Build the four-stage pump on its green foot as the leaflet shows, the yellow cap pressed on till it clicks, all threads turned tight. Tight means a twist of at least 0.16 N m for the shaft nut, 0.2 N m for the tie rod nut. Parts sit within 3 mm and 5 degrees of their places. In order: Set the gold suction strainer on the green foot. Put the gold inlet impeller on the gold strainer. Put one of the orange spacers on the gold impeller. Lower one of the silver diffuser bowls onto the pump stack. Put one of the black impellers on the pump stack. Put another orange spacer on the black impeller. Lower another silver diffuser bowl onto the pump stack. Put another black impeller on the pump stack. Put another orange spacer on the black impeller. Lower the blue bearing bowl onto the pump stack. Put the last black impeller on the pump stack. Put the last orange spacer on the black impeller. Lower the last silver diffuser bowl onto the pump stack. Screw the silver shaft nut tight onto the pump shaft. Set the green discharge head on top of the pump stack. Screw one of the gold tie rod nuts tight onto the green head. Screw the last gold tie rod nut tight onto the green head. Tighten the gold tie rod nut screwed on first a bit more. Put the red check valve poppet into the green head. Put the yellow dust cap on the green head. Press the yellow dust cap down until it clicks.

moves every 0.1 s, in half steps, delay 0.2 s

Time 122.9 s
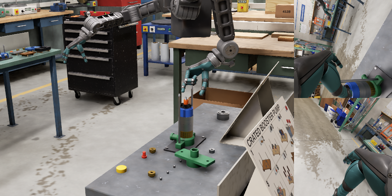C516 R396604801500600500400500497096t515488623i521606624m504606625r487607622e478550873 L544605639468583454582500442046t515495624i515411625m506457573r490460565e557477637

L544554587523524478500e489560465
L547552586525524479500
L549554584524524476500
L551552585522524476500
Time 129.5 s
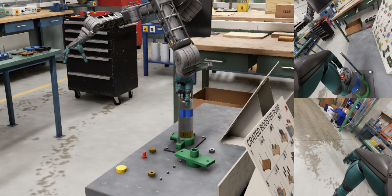C516 R396605801500600500400500497096t515488623i521606624m504606625r487607622e478550873 L536610623499600500507500400035t516487625i515421625m506454563r490457556e503491639

Lt500502500i500498500
L500494500t500504500i500496500
L500478500t500507500i500493500m500501503r500501502
L502462500i500494500m500502507r500502506
L502454500t500503500m500502507r500502508
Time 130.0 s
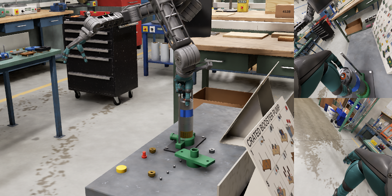C516 R396604801500600500400500497096t515488623i521606624m504606625r487607622e478550873 L536609623499600500507500400040t515491625i515417626m506454563r490457556e503490640

L500456500m500501507r500502506
L498472500t500499500m500500505r500501504
L500490500
Lr500500502
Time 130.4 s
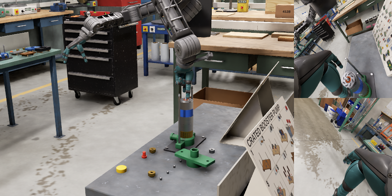C516 R396605801500600500400500497096t515488623i521606624m504606625r487607622e478550873 L536600623499600499507500400046t515495625i515412626m506457572r490460564e502486644

Lm500500501
L500498500
R500490500e500490500 L500490500e502490500
R500476500e500474500 L500476500e502474498
R500458500e500460500 L500460500e500458500
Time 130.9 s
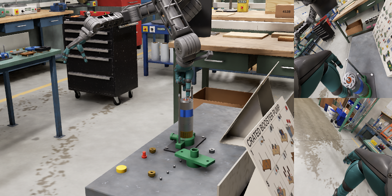C516 R396604801500600500400500497096t515488623i521606624m504606625r487607622e478550873 L536600623499600500507500400045t515494625i515412626m506457574r490460566e501485645

R500446500e500452500 L500448500e499450504
R500446500e500452500 L500446500e499450506
R500450500e500454500 L500450500e499454504
R500456500e500458500 L500456500e500458500
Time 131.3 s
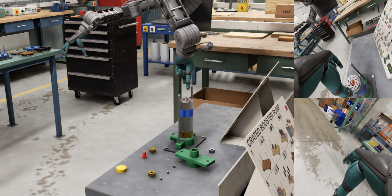C516 R397595801500600500400500497096t515488623i521606624m504606625r487607622e478543873 L536591623499600500507500400045t515494625i515412626m506457574r490460566e501478645

R500458500e500458500 L500458500e500458500
R498462500e500458500 L500462500e500460498
R498472500e500462498 L500472500e502466492
Le502482492
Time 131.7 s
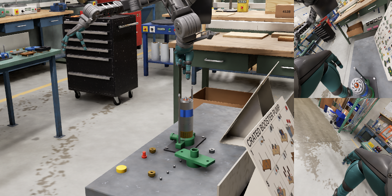C516 R397586801500600500400500497096t515488623i521606624m504606625r487607622e478534874 L536582623499600500507500400045t515494625i515412626m506457574r490460566e501468646

hold
hold
hold
hold
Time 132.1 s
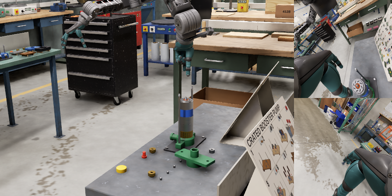C516 R396584801500600500400500497096t515488623i521606624m504606625r487607622e478529873 L536579623499600500507500400045t515494625i515412626m506457574r490460566e502464644

hold
L498500498
L493502492497500503500
L486504487492498507500
L481506482490496510500
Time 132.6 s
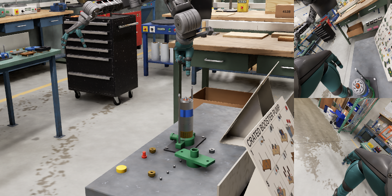C516 R396584801500600500400500497096t515488623i521606624m504606625r487607622e478529873 L536579623499600500507500400045t515494625i515412626m506457574r490460566e502464645

L477508475487496514500e524486495
L470508467484496517500e532482493
L466508460479494520500e536480494
L461506453477492522500e539480492
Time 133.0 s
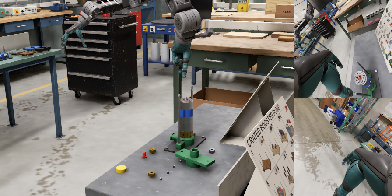C516 R396584801500600500400500497096t515488623i521606624m504606625r487607622e478529873 L531581618491599492510493401045t515494625i515412626m506457574r490460566e504463644

L459504446475490523500e545480491
L454502439472488525500e549480490
L452500436470484526500e554482489
L451494432470482526500e557484490
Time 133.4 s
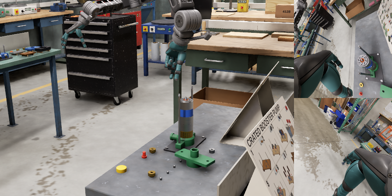C516 R396584801500600500400500497096t515488623i521606624m504606625r487607622e478529873 L522582608477594475518479404045t515494625i515412626m506457574r490460566e512459642

L455490427470480524500e564486489
L457486423470476524500e568490488
L460484422470472524500e570494489
L465482425473470523500e572500487
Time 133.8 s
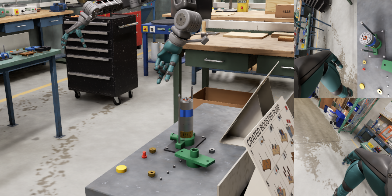C516 R396584801500600500400500497096t515488623i521606624m504606625r487607622e478529873 L512580593466582453535465413045t515494625i515412626m506457574r490460566e523456639

L471482426475468521500e574504488
L475482427479466520500e574510488
L480486432484464519500e572518487
L485488439488464518500e572522487
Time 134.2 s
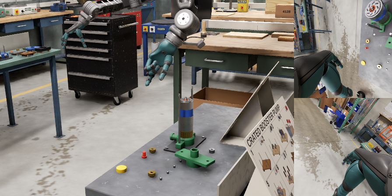C516 R396584801500600500400500497096t515488623i521606624m504606625r487607622e478529873 L505576576467566432559458431045t515494625i515412626m506457574r490460566e538455637

L487492448493462515500e570528487
L487500458499462514500e566534488
L486504468503466513500e562538489
L484508478510468510500e556542488
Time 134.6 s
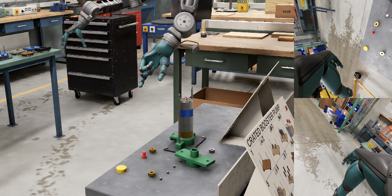C516 R396584801500600500400500497096t515488623i521606624m504606625r487607622e478529873 L502574564479558421579462452045t515494625i515412626m506457574r490460566e552460633

L480510488514470509500e550544488
R500500500 L477512493520472511500e545546489
L484512497525472509500e541546490
L495510497527472508500e538542494
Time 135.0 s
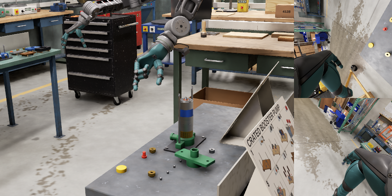C516 R396584801500600500400500497096t515488623i521606624m504606625r487607622e478529873 L498576560492563423590472468045t515494625i515412626m506457574r490460566e563468631

L504510499532472505500e535538497
L514508501534472505500e535538499
L517506506536474506500e533536501
L514506511536476506500e531538501
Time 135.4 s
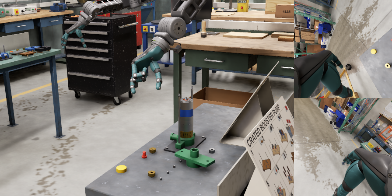C516 R396584801500600500400500497096t515488623i521606624m504606625r487607622e478529873 L498578560504577437597481482045t515494625i515412626m506457574r490460566e571477629

L507506516538480506500e525538499
L501504523538484506500e520534500
L499502524535488508500e520534502
L496500526531490509500e516530501
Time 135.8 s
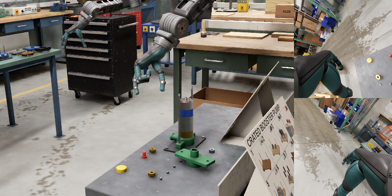C516 R396584801500600500400500497096t515488623i521606624m504606625r487607622e478529873 L500580563509590457599487493045t515494625i515412626m506457574r490460566e577485629

L494498525529492508500e514530501
L493496525527494508500e510526500
L491494523525496507500e508526500
L491494521521498507500e506524499
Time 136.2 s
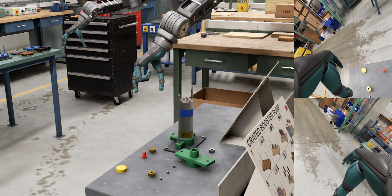C516 R396584801500600500400500497096t515488623i521606624m504606625r487607622e478529873 L500580570506598482600494498045t515494625i515412626m506457574r490460566e581491629

L492494517517500506500
L493496513513500505500
L495496511511500505500
L496496507
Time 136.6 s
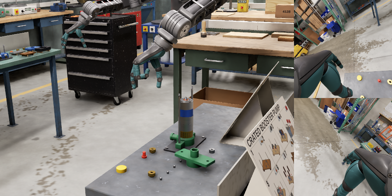C516 R396584801500600500400500497096t515488623i521606624m504606625r487607622e478529873 L498579575502600496600498499045t515494625i515412626m506457574r490460566e582496629

L500498502504500501500
hold
hold
hold
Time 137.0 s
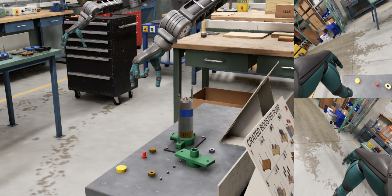C516 R396584801500600500400500497096t515488623i521606624m504606625r487607622e478529873 L497579576500600500600500499045t515494625i515412626m506457574r490460566e582497629

B499499501
B497495510
B492487525
B486478543
B480471557
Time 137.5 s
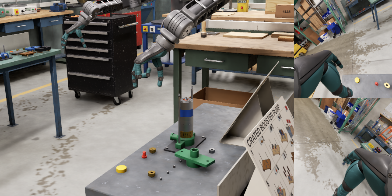C516 R396584799500600500400500495096t515488623i521606624m504606625r487607622e478529873 L501578576500600500600500500045t515494625i515412626m506457574r490460566e583497630

L503502503 B475466567
B472465573
B470466573
B471470568
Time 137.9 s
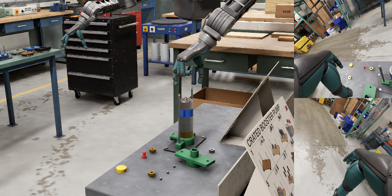C516 R400584786500600500402500479096t515488623i521606624m504606625r487607622e469529872 L540578583500600500599500517045t515494625i515412626m506457574r490460566e609497647

B474476559
B479483546
B486490529
B494496512
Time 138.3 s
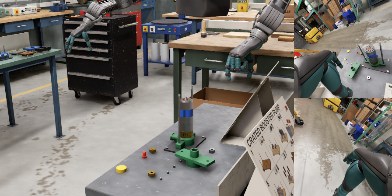C516 R409584771500600500408500461096t515488623i521606624m504606625r487607622e460529868 L584579597500600500594500535045t515494625i515412626m506457574r490460566e642497674

hold
hold
hold
hold
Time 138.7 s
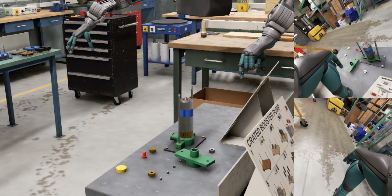C516 R412584768500600500409500458096t515488623i521606624m504606625r487607622e459529866 L593579600500600500593500538045t515494625i515412626m506457574r490460566e650497682

hold
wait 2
Lt500502500i501497500m499500505
Lt499508500i504491500m499497523
Lt500514499i506489500m499474543
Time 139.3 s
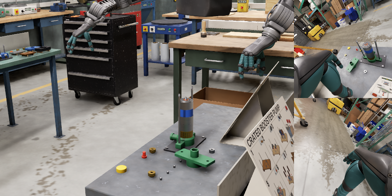C516 R412584768500600500409500458096t515488623i521606624m504606625r487607622e458529866 L593579600500600500593500538045t515494625i515412626m506457574r490460566e650497682

Lt500515498i506489499m500443542
Li505491499m501442525
Lm502466506
Lm501487500
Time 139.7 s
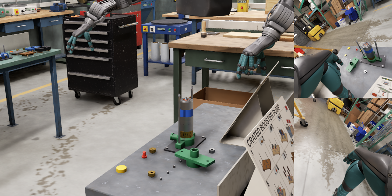C516 R412584768500600500409500458096t515488623i521606624m504606625r487607622e459529866 L593579600500600500593500538077t515507624i521400626m505431619r490460566e650497682

hold
Lt500494502i500503501m500504500
L494514501t500483502i500512501m500511500
L483532502t500484501i500511500m500511500
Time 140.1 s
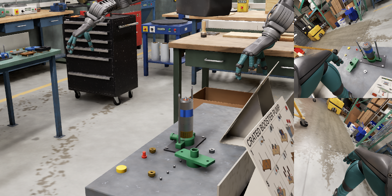C516 R412584768500600500409500458096t515488623i521606624m504606625r487607622e459529866 L593579600500600500593500538096t515512623i524396625m506395626r490460566e650497682

L470558508i500509499m500511500
L460580514500498500500t500492499i500508499m500512500
L455596517500490500500t500487500i500512500m500512500
L455600519500480500500t500488500i500512500m500512500e474520470
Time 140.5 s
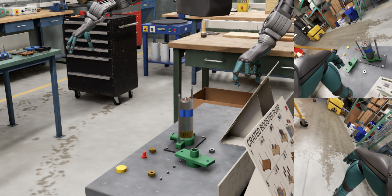C516 R412584768500600500409500458096t515488623i521606624m504606625r487607622e459529866 L588587601500600500593500538070t515495624i524409625m506409626r490460566e648498680

L457602519500470500500t500496500i500505500m500505500e468518467
L457600517498466500500t500498500i500505500m500505500
L461592510498466500500t500501500i500501500m500501500
L465580503498468500500t500493499i500504500m500504499r500499499
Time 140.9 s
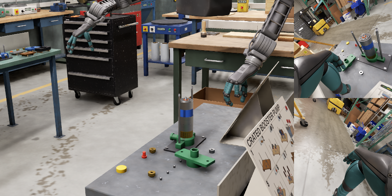C516 R412584768500600500409500458096t515488623i521606624m504606625r487607622e459529866 L580607605500600501585500552048t515484624i524421625m506421626r490460566e642502673

L468572497498470500500t500499500i500501500m500502500r500499500
L464570494500472500500t500492499i500505499m500506499r500500499
L461570490500472500500t500501500i500501500m500500501r500500501
L459576489500472500500m500499500
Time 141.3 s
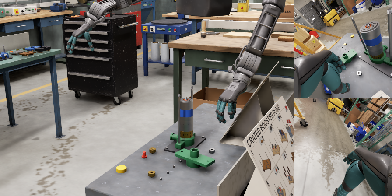C516 R412584768500600500409500458096t515488623i521606624m504606625r487607622e459529866 L572624605500600500572500570041t515481624i524424625m506425625r490459566e629504663

L457586491498472500500
L457584493498474500500i500499500
L464566496500482500500
L478542499500490498500
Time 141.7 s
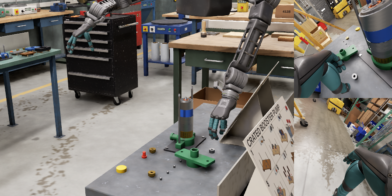C516 R412584768500600500409500458096t515488623i521606624m504606625r487607622e459529866 L563640604499600500557500582041t515481624i524425625m506425625r490459566e616515657

hold
L498504500
hold
hold
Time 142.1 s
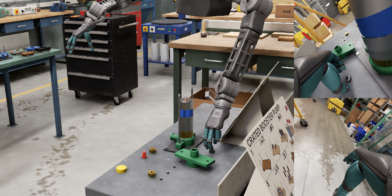C516 R412584768500600500409500458096t515488623i521606624m504606625r487607622e459529866 L560647604500600501551499586041t515481624i524425625m506425625r490459566e608523656

hold
hold
hold
L498500500
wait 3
L500518500t500490500i500510500m500511500
L500532500t500489500i500512500m500512500
L500532502500500502500t500489500i500512500m500512500
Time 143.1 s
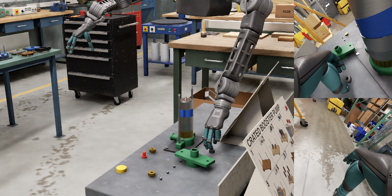C516 R412584768500600500409500458096t515488623i521606624m504606625r487607622e459529866 L559647603500600500551500586041t515481624i524425625m506425625r490459566e608523656

L500516500t500490500i500508500m500505500
Li500505500m500505500
Lt500501500i500501500m500502500
Lt501494497i499504498m500505497r500500498
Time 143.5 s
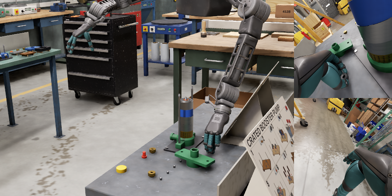C516 R412584768500600500409500458096t515488623i521606624m504606625r487607622e459529866 L559653603499600500551500586016t515469625i524438626m506437626r490459566e606528657

Lt501485495i498508497m500509496r500500497
Lt502479492i498509496m499510495r500500497
Lt502480493r500500497
L500496500t502480493i499510497m499510496r500500497
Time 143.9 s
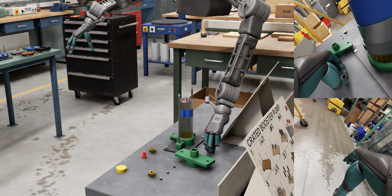C516 R412584768500600500409500458096t515488623i521606624m504606625r487607622e459529866 L559653603499600500551500586015t515469624i523440625m507439625r490459564e606528657

L503480505r500500497
L506458510r500500497
L511428515
L516406522r500499497
